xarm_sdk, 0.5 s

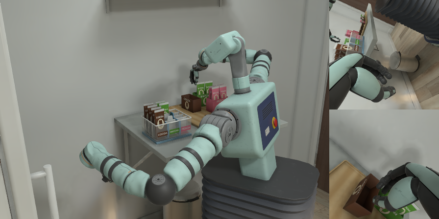R 502 -457 195, 6 -4 -100, 83 -55 7, 13, tips 13 27 104, 20 52 105, 5 52 105. L 433 375 21, 32 -16 -93, 23 97 -8, 13, tips 12 -27 104, 21 -53 105, 5 -52 105. Base. Camera -340 1252 701, 49 -80 -33, -86 -51 -2
right.set_servo_cartesian([502.5, -456.9, 195.0, 175.9, -0.2, 56.3])
right.set_gripper_position(138)
right.move_thumb(12.7, 26.7, 104.1)
right.move_index(20.0, 52.3, 105.3)
right.move_middle(5.2, 52.4, 104.9)
left.set_servo_cartesian([433.1, 375.0, 21.0, -175.0, 20.6, 168.2])
left.set_gripper_position(141)
left.move_thumb(12.2, -26.6, 104.0)
left.move_index(20.5, -52.5, 104.9)
left.move_middle(5.3, -52.5, 104.8)
base.move(0.0, 0.0, 0.0)

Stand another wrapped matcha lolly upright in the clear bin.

right.set_servo_cartesian([499.5, -573.3, 195.4, 175.8, 0.0, 55.1])
right.set_gripper_position(145)
right.move_thumb(12.8, 26.1, 104.2)
right.move_index(20.0, 52.8, 105.4)
right.move_middle(5.1, 52.2, 104.9)
left.set_gripper_position(147)
left.move_thumb(12.2, -26.5, 104.0)
left.move_index(20.5, -52.6, 104.9)
left.move_middle(5.3, -52.7, 104.9)
base.move(0.0, 0.2, 0.0)
